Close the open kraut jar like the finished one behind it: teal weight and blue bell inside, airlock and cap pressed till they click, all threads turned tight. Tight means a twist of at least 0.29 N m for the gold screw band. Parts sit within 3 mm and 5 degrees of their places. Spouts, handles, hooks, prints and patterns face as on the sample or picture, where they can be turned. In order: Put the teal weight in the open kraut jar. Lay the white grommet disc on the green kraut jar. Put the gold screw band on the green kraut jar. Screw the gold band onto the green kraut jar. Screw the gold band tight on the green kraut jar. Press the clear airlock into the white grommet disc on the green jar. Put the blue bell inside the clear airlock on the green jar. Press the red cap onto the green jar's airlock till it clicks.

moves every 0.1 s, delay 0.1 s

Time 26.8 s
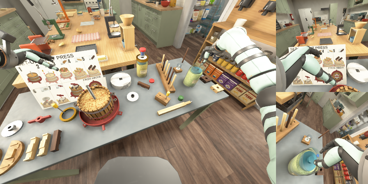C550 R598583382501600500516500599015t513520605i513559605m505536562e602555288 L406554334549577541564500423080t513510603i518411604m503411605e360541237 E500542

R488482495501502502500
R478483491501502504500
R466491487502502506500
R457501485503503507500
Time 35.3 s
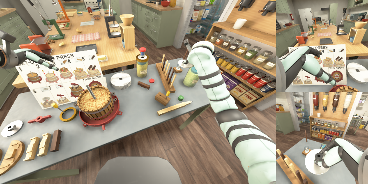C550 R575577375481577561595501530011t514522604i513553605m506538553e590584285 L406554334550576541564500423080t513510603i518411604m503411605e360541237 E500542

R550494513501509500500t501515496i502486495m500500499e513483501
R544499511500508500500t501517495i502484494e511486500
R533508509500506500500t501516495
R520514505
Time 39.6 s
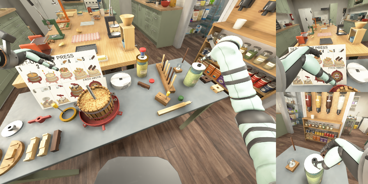C550 R595571371481577561595498532021t513516604i513562606m506536562e603582277 L406554334550576541564500423080t513510603i518411604m503411605e360542237 E500542

R490484463499482501500
R491484463499482501500
R491483463499481501500
R490483463499481500500
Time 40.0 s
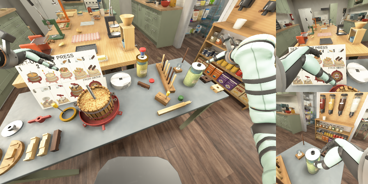C550 R591565357467577555585499553021t513516604i513562606m506536562e609582269 L406554334550576541564500423080t513510603i518411604m503411605e360541237 E500542

R490483463499482500500
R490484465499486501500
R491486468500490501500
R493489474500494501500e508495488
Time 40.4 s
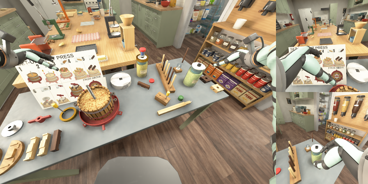C550 R585558340453577544568500573021t513516604i513562606m506536562e618578258 L406554334550576541564500423080t513510603i518411604m503411605e360541237 E500542

R495492482499497501500e505495493
R496494489
hold
hold
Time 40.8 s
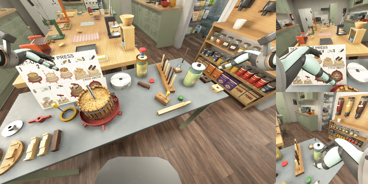C550 R583555333451577542565500576021t513516604i513562606m506536562e619577256 L406554334549577541564500423080t513510603i518411604m503411605e360541238 E500542

hold
R501497498e504493495 L500496498
R500491498e512474484 L500491497e501484496
R500483497501500500500e516458478 L500483497e502470493
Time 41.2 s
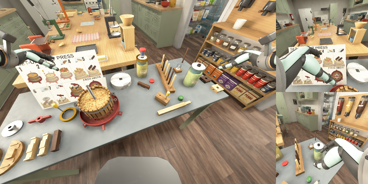C550 R583555333451577541565501576021t513516604i513562606m506536562e622572253 L406554334550577541564500423080t513510603i518411604m503411605e360539237 E500542

R501477496e514450478 L500477496501500500500e503462493
R500474497e511447481 L500474497e505455492
R500475499e506454486 L500476498e506452492
R501479500e503461489 L499479499e507452492
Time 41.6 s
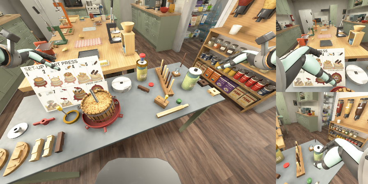C549 R583554336451576542565500576021t513516604i513562606m506536562e626562250 L407553338550576542564500423080t513510603i518411604m503411605e362533238 E500542

R500479500e502464490 L498479499e502471497
R500478499e502463491 L499478498e497491503
R500478499e501464492 L500479499e496496505
R500479499e501467493 L499480499e498493505
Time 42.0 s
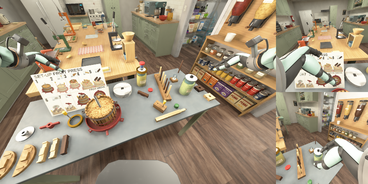C546 R583555341451576542565500576021t513516604i513562606m506536562e627555250 L406554342549576542564500423080t513510603i518411604m503411605e362531241 E500542

R500480499e500470495 L500480499e499491504
R500483499e500474496 L500483499e499490503
R500480500e500469496 L500481499e499487503
R500478500e500465495 L500478499e500484503
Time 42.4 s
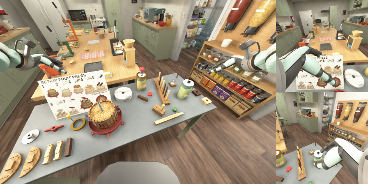C545 R583557345451576542565500576021t513516604i513562606m506536562e628548250 L406556346550576542564500423080t513510603i518411604m503411605e362535247 E500542

R500481499e500467495 L500481499e500483503
R500486499e500472495 L500486500e500484502
R500493499499500500500e500480497 L500493500499500500500e500490501
Re500490498
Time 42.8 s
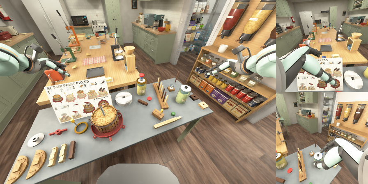C543 R583559348451576542565500576021t513516604i513562606m506536562e628547251 L406558350550576542564500423080t513510603i518411604m503411605e362539250 E500542

hold
hold
hold
hold
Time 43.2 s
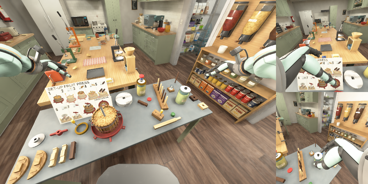C543 R583560349451577541565501576021t513516604i513562606m506536562e628545251 L406559350549577541564499423080t513510603i518411604m503411605e362539250 E500542

B499502501
B497508504
B493517509
B489526515
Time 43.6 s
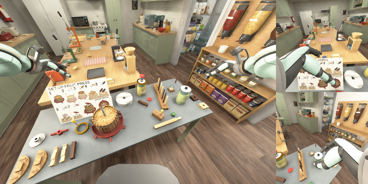C543 R583560348451576541565501576021t513516604i513562606m506536562e625545251 L406559350549577541564500423080t513510603i518411604m503411605e359539249 E500542

B486535519
B483542523
B479548527
B477553530
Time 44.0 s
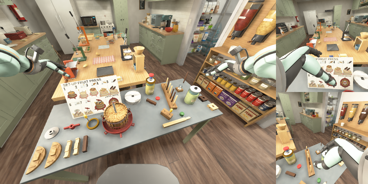C543 R582560348451577541565501576021t513516604i513562606m506536562e626545250 L405559349549577541564500423080t513510603i518411604m503411605e361538249 E500542

B475558532
B474560533
B473561534
B473562535
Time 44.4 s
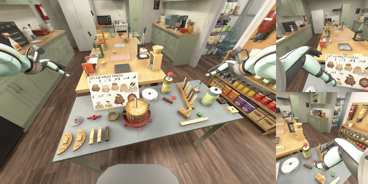C543 R583560348451577541565501576021t513516604i513562606m506536562e628545250 L406559349549577541564500423080t513510603i518411604m503411605e362538250 E500542

B474561534
B475558532
B477554530
B479549527
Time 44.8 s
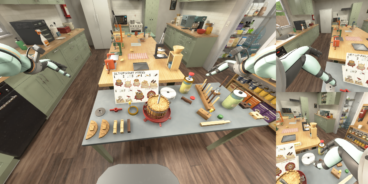C543 R583559349451577541565500576021t513516604i513562606m506536562e626545251 L407559350550576541564499423080t513510603i518411604m503411605e360539248 E500542

B482543524
B485535520
B489527515
B492519510
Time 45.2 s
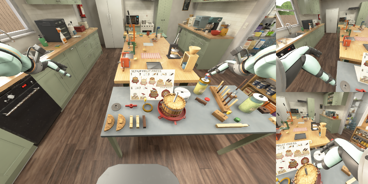C543 R584559349451577542565500576021t513516604i513562606m506536562e628545252 L407559350550576541564499423080t513510603i518411604m503411605e362539250 E500542

B496510506
hold
hold
hold
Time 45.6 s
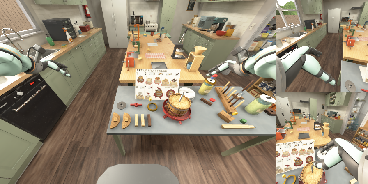C543 R584560349451577542565500576021t513516604i513562606m506536562e629545251 L407559350550577541564499423080t513510603i518411604m503411605e363539251 E500542

hold
hold
hold
hold
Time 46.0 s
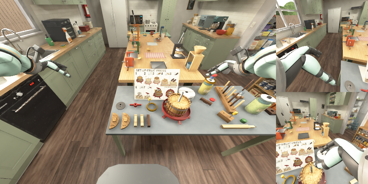C543 R583560349451577541565501576021t513516604i513562606m506536562e627545251 L406559350549577541564500423080t513510603i518411604m503411605e361539250 E500542

hold
hold
hold
Rt500495501i500508500m499501504
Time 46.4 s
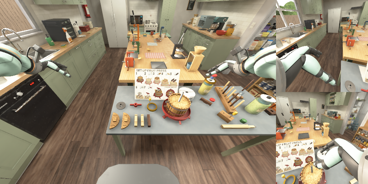C543 R583560349451577541565501576021t513516604i513562606m506536562e628545251 L406559350549577541564499423080t513510603i518411604m503411605e362539251 E500542

Rt500479500i501524497m498510521
Rt498464494i503539490m498539535
Rt498461487i505538485m498566526
Rt500470484i504526486m500565508
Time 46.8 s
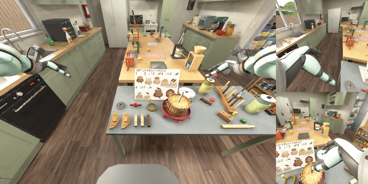C543 R583560349451577541565501576069t512492603i514591601m503555591e628545251 L406559350549577541564499423080t513510603i518411604m503411605e362539250 E500542

hold
hold
Rt501498497i501502499
R499499499t501502502i501498502m500498502
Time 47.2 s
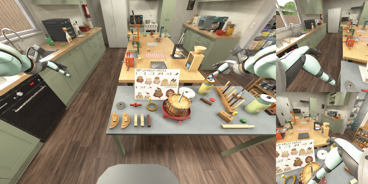C543 R583560349451577541565501576081t512469589i517609590m504609591e628545251 L406559350549577541564499423080t513510603i518411604m503411605e362539250 E500542

R497503500t500504504i500495504m500496504
R494509502t500504504
R489516505t500504504i500496504m500496504
R484521508499500499500i500496503m500496503
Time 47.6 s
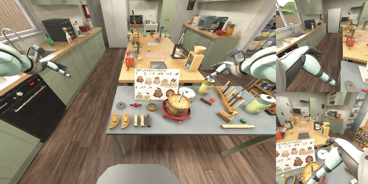C543 R581563350451577542565501576081t513472593i518605593m504606595e627549254 L406559350549577541564500423080t513510603i518411604m503411605e362539251 E500542

R480529510498500498500i500497503
R476534512498501497500t500502501
R474537513497501496500t500500499
R473538514497501496500t500504502i500496502m500497501
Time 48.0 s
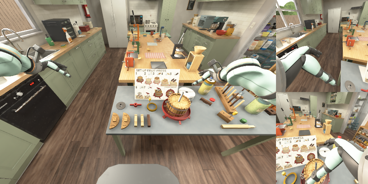C543 R573575354453579540566501576081t513475595i518603596m504603597e624558262 L406559350549577541564500423080t513510603i518411604m503411605e362539250 E500542

R473539514497501496500t500501500i500499500m500499500
R473539514497501496500t500504503i500496502m500498501
R473539513497501497500t500508504i500494503m500497501
R473539513497500497500t500511505i500492503m500496501
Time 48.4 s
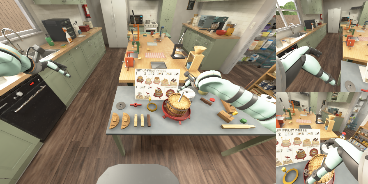C543 R562593361459584536567501575081t513477596i517600597m504601598e616571275 L406559350549577541564499423080t513510603i518411604m503411605e362539250 E500542

R473540514497500496500t500498498i500504498m500502499
R474539514497501496500t500494497
R474539514497501496500
R474539514497501496500
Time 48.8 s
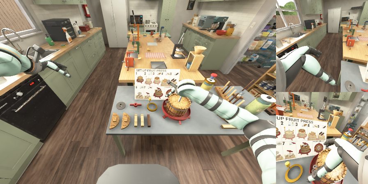C543 R548614368465588531567501574081t513479597i517601597m504601598e600584286 L406559350549577541564499423080t513510603i518411604m503411605e362539250 E500542

R473539514497501497500
R474539514497501497500
R475539513497501496500
R476540513498501496500e462508513
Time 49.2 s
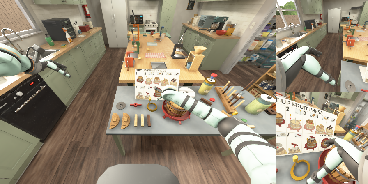C543 R538630374470591527568501573081t513477596i517602596m504602597e588590291 L406559350549577541564499423080t513510603i518411604m503411605e362539250 E500542

R481541511498501497500e464506511
R486541508498501497500e466507507
R492536505498501498500
R497529502
